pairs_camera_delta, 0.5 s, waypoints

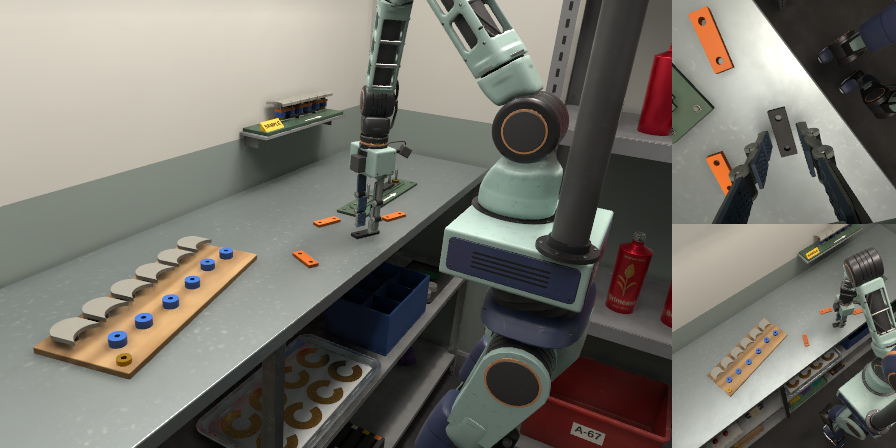R 73 -8 1323, -6 92 39, 58 35 -74, 36. Base. Camera 531, 6 -92 -38

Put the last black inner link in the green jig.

position x=-2 y=+12 z=+7 | base forward=+0 left=+0 turn_left=+0.0
